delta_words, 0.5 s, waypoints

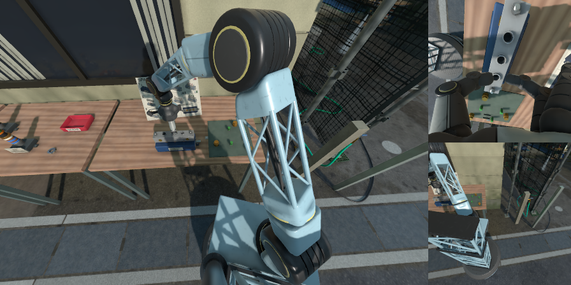R -230 627 546, 0 100 0, -27 0 96, 22, tips 0 -24 158, 30 123 159, 0 21 161, -30 122 159. Base. Camera 1626, 0 82 57, 100 0 0

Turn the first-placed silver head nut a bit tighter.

R right 84 down 22 away 4 ccw 10 open 1t500500500i500503497m500500500r500503497
